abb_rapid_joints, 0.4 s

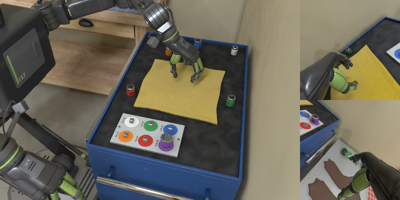R joints 78 81 -51 113 82 -83 27, 443 -382 1065, 0 0 -100, 100 6 0, 96, tips 15 -12 123, 24 105 124, 6 106 125, -10 40 66, -21 39 60. L joints 103 31 -89 83 70 -76 56, 615 135 1051, 1 -1 -100, -100 -4 -1, 45, tips 15 -17 124, 23 -77 126, 7 -76 125, -10 -40 66, -22 -39 59. Torso joints 373. Base. Camera 750 -621 1674, -23 68 -70, 95 32 0
T_ROB_R: MoveAbsJ [78.1,80.8,-50.8,112.8,81.7,-83.0,27.1], vmax, fine, tool0;
T_ROB_R: g_MoveTo 96.0;
T_ROB_R: Set_thumb [15.0,-12.3,123.0];
T_ROB_R: Set_index [23.8,105.4,124.3];
T_ROB_R: Set_middle [6.1,106.3,125.3];
T_ROB_R: Set_ring [-10.0,39.9,66.4];
T_ROB_R: Set_little [-21.1,39.1,59.9];
T_ROB_L: MoveAbsJ [103.2,31.2,-89.1,82.6,69.9,-76.5,55.9], vmax, fine, tool0;
T_ROB_L: g_MoveTo 44.6;
T_ROB_L: Set_thumb [15.4,-17.1,124.3];
T_ROB_L: Set_index [23.4,-77.0,125.7];
T_ROB_L: Set_middle [6.8,-76.3,124.8];
T_ROB_L: Set_ring [-9.6,-40.3,65.9];
T_ROB_L: Set_little [-21.6,-39.0,59.2];
Set_torso [373.5];
Set_base [0.0,0.0,0.0];

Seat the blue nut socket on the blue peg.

T_ROB_R: MoveAbsJ [78.1,80.8,-50.8,112.8,81.7,-82.9,27.0], vmax, fine, tool0;
T_ROB_R: Set_thumb [14.9,-12.0,123.1];
T_ROB_R: Set_index [23.1,105.6,124.3];
T_ROB_R: Set_middle [5.9,106.3,125.3];
T_ROB_R: Set_ring [-10.0,39.9,66.1];
T_ROB_R: Set_little [-21.6,39.1,59.8];
T_ROB_L: MoveAbsJ [102.6,42.9,-87.8,85.1,69.4,-78.0,52.7], vmax, fine, tool0;
T_ROB_L: g_MoveTo 44.7;
T_ROB_L: Set_thumb [15.5,-17.0,124.3];
T_ROB_L: Set_index [23.3,-76.9,125.7];
T_ROB_L: Set_middle [6.7,-76.4,124.8];
T_ROB_L: Set_ring [-9.6,-40.4,65.5];
T_ROB_L: Set_little [-21.5,-39.0,59.1];
Set_base [0.0,0.1,0.0];
